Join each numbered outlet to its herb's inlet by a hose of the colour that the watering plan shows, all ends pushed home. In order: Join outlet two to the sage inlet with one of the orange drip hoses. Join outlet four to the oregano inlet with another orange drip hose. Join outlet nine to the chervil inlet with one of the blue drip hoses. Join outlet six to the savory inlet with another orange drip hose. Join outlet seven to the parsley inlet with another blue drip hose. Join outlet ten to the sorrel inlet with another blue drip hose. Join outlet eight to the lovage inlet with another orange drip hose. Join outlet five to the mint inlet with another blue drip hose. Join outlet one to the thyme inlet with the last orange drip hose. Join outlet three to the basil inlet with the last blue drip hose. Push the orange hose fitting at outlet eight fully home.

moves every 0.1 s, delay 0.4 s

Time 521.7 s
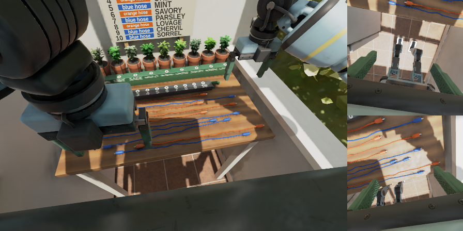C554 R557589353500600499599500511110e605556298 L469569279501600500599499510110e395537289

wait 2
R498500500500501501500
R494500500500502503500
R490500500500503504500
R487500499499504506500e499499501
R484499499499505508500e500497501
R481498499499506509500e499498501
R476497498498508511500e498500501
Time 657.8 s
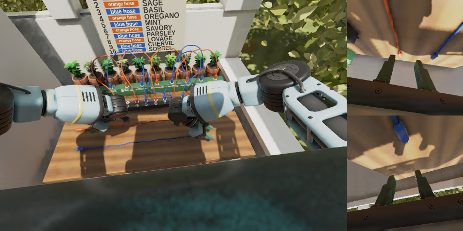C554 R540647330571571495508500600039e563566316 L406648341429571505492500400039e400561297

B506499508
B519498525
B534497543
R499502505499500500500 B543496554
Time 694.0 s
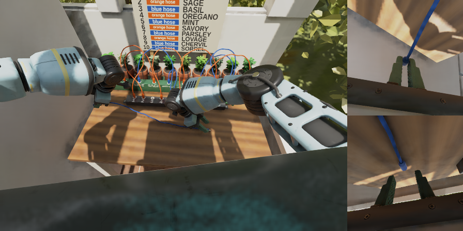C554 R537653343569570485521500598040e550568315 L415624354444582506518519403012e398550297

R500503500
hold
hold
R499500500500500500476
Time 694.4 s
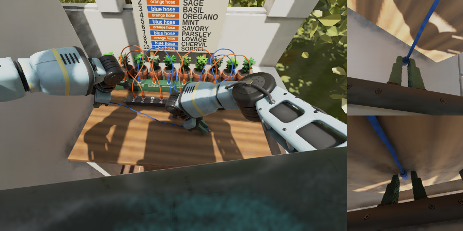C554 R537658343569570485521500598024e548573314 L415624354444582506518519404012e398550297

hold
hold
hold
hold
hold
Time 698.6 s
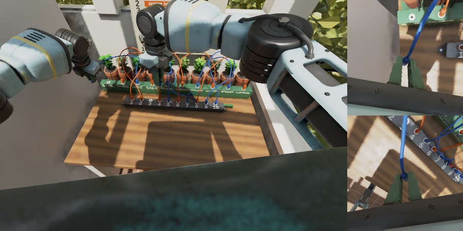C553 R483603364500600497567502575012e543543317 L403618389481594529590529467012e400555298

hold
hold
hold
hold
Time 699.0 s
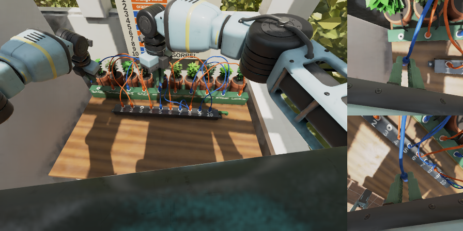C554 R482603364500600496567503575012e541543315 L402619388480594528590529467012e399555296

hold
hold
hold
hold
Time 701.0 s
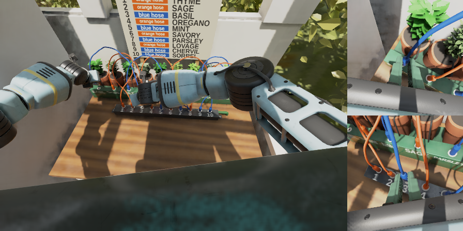C554 R458638375469573561590501544012e539564314 L396633402485572567598500521012e394570292

hold
hold
R500501500 L500501500
R499503500501500500500 L500503500
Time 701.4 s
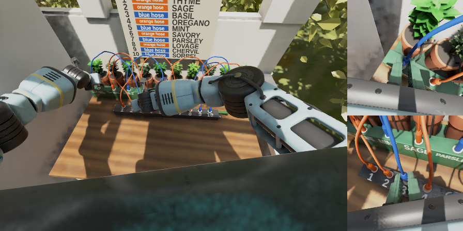C554 R457643375469571563590500545012e537568313 L395636404485571569598500521012e397572293

R499505500 L500505500
R499506500 L500505501
R500505500 L500505501
R500506500500500499500 L500506500
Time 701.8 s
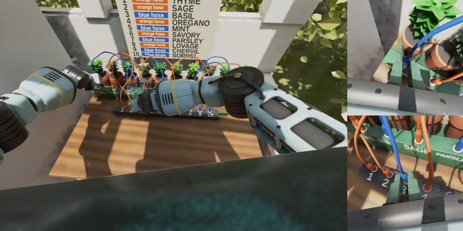C554 R457644375469571563590500545012e537568313 L395636403485571568598500521012e397572293

R500506500 L499506499
R499506500 L500506500
R500505500 L500505500
R500505500 L500505500
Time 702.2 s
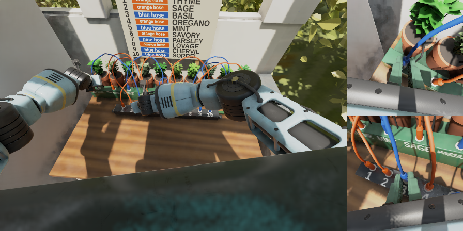C554 R457646375469571564590500545012e536570312 L395639404485572568598500521012e399573293

R500507499 L500507500
R500508499500500500500 L500508500
R500509500 L500510500
R500510500 L500511500
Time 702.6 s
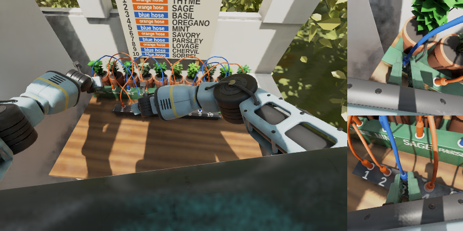C554 R457648375469571564590499545012e535572312 L395641404485571569598500521012e400575293

R500511500 L500511501
R500509500 L500509501
hold
R500506499 L500506500
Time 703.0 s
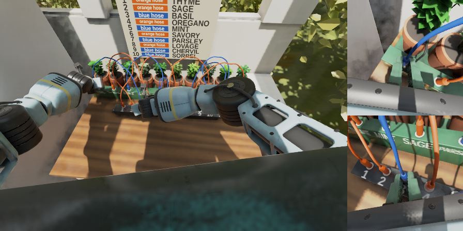C553 R456650376469569565590499545012e534573312 L395642404485571569598500521012e402576295

R500503499 L500504500
R500501499 L500502500
R500499500 L500500500
L500499500
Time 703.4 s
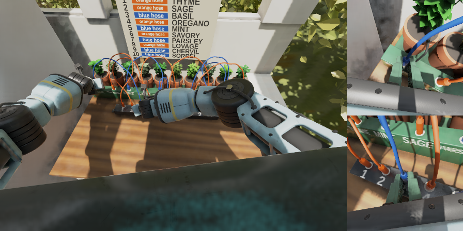C553 R456650376469569565590499545012e533574311 L394643405485571569598500521012e404577295

hold
hold
hold
R500499499500500500514 L500499500501500500514
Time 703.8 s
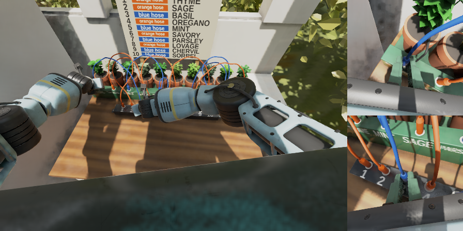C554 R457650375469570564590499545012e534573311 L395643403485571569598500521012e402576293

hold
hold
hold
R501502500 L500502499499500500500
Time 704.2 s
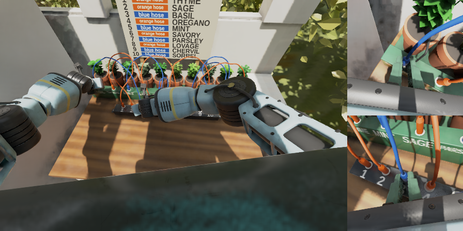C554 R457650374469571564589499545012e535573311 L395643403485572568598500521012e402576293

R502498498 L502492494496503502500
R503494494e506491504 L503480487491507506500e476479495
R505490491 L502470485487511509500e479471498
R507489490 L503466487484514510500
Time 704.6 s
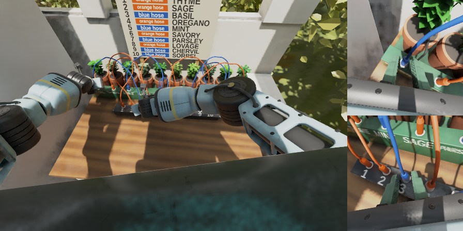C554 R457650375469571564589499545026e534573311 L395642404486571569598500521026e401576293

R509488489 L503463491483516511500
R512487490 L502462494482516512500
R515485490500498500500 L502461495482516512500
R518484491500497500500 L502461495482516511514
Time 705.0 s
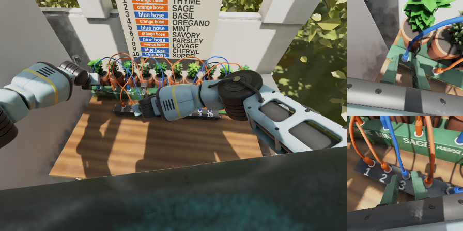C553 R459646372469570564590499545026e537570313 L396632399486578560599512508026e394569293

R521485492500496500500e527483506 L502461494482515511500
R522487494499495500500 L503462492483515512500
R524491496499495500500 L504466485483515512500
R525494497500495500500 L504473478483515512500
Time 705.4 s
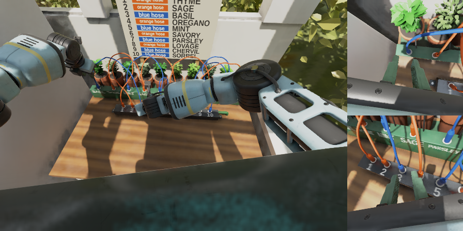C554 R464640367468570563589499546026e545565316 L396616396483589543594528480026e397558296

R525497498500495500500 L506485471483515512500
R525500500500495500500e526493499 L506496466483515512500e480488492
R517502501 L504503474488510508500
R507501501 L501502489
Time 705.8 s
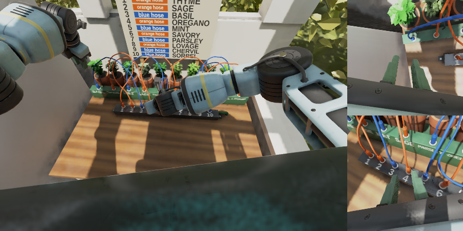C554 R474635365464571561585499552026e558559317 L397601391474593525580535452027e408548301

hold
R500500500 L499501500
hold
B500504495
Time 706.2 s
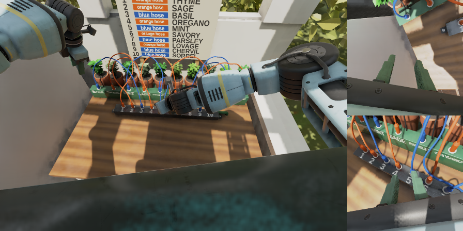C554 R482635365460571559582499557026e568556317 L399598380464592512565534432040e401543298

B501511485
B503519473
B504525465
B504529460
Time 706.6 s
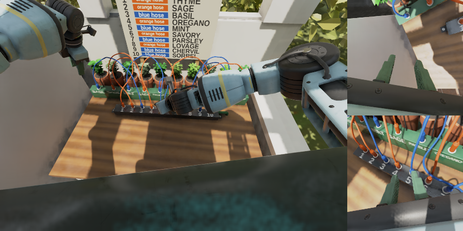C554 R483634364460571559582499557026e569556317 L399598380464593512565534432040e401543298

B504529459
B504527461
B503522469
B502514480
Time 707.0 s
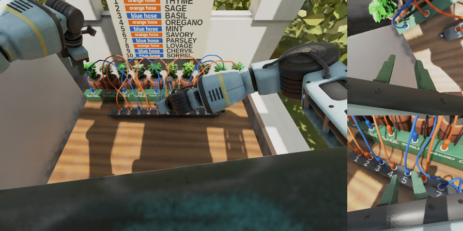C554 R483634364460571559582499557026e569556318 L399598380464593512565534432040e402543297

B501505491
hold
hold
hold
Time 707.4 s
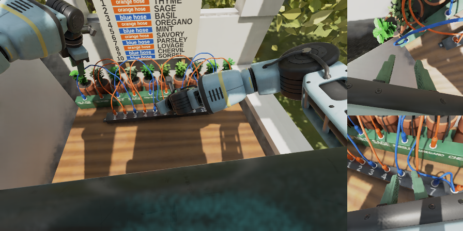C554 R483635364460571559582499557026e569556317 L399599380464593512565534432040e402543297

hold
hold
hold
hold
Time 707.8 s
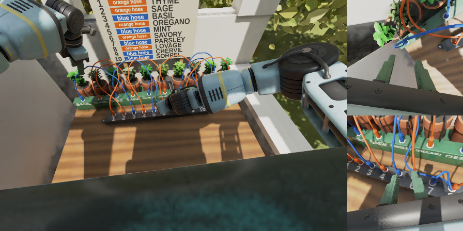C554 R482635364460571559582499557026e568556317 L399598380464593512565534432040e401543298

R510502501500498500500 L503507486493507505500
R521505502499496501500 L505514472485513510500
R527507503499496501500 L506519466483515512500
R527507504500497500500 L507520468483516512500
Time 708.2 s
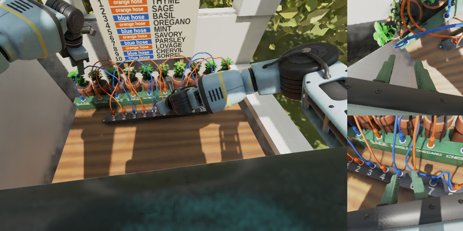C554 R483635364460571559582499557026e569556317 L399598380464593512565534432040e401544298

R526508504500498500500e520500495 L506523469482515512500
R526509504e519501495 L506525470482515512500
R526508504e518502494 L507527471483515511500
R525508504e517503494 L506529471484514511500
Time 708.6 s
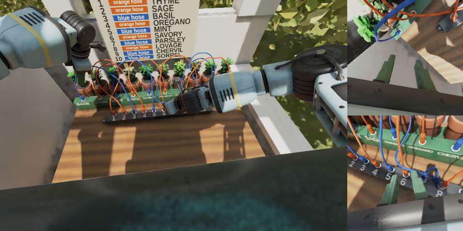C554 R491637365457571556580500560026e576556316 L401604369452588502547527416040e398545297

R522507504e515502495 L507534466487512509500
R520508503 L508541461490508507500e498516499
R516505503 L508541461494504504500
R514503502 L508537464
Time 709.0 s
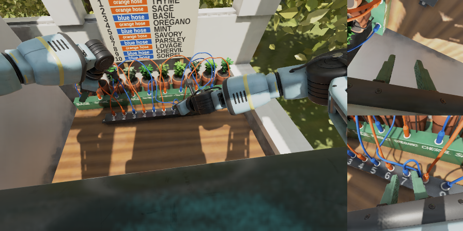C554 R503640367456571556579500561026e584557313 L404616356437577494522511403040e398549297

R513505501 L507532469
R510503502 L505522478
R506501502 L503511489
L501504496
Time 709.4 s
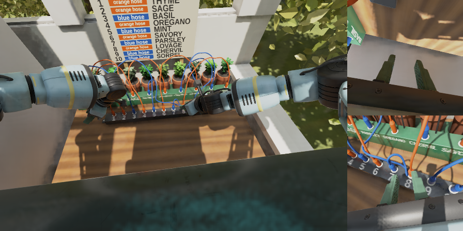C554 R511643368456571556579500561026e590558311 L407632340429570492511500401040e398555296

hold
hold
R499500500500500500494
R498500501
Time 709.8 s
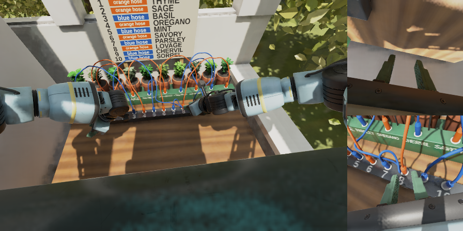C554 R514644368457571556579500561026e593558310 L409640332430570492511500401040e396561295

R496499503
R496499504
R496499504
R496499503
R495498503500500500494
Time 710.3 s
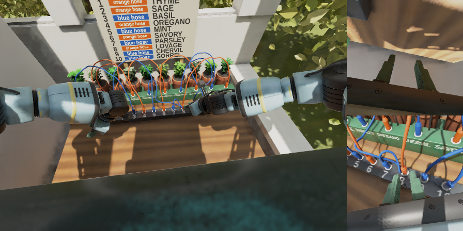C554 R514644369457571556579500561020e593559310 L409640331430571492511500401040e396561295

R496499504
R496500504
R497501505
R496500505
